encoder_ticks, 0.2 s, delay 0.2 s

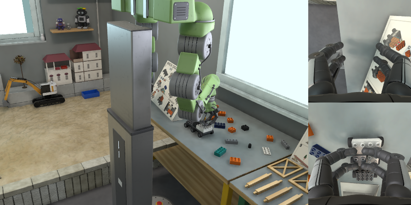R joints -34 -30 52 80 135 127 -11, 347 -17 57, 1 1 -100, -100 1 -1, 8, tips 18 -12 131, 18 12 131, -18 10 129, -18 -10 129. L joints 64 -28 67 62 136 125 -108, 237 523 78, 0 0 -100, 100 2 0, 72, tips 18 44 147, 18 -44 146, -18 -43 147, -18 43 147. Torso joints 779. Base. Camera -620 -1074 798, 47 79 -40, 86 -50 2
1663,1703,2642,2964,3587,3488,1928,8,18,-12,131,18,12,131,-18,10,129,-18,-10,129,2779,1728,2810,2751,3594,3476,825,72,18,44,147,18,-44,146,-18,-43,147,-18,43,147,779,0,0,2048

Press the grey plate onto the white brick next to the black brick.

1663,1705,2653,2953,3572,3509,1914,8,18,-11,130,18,12,131,-18,17,135,-18,-16,134,2779,1727,2812,2751,3593,3477,824,72,18,44,147,18,-44,146,-18,-44,147,-18,44,147,779,0,0,2048
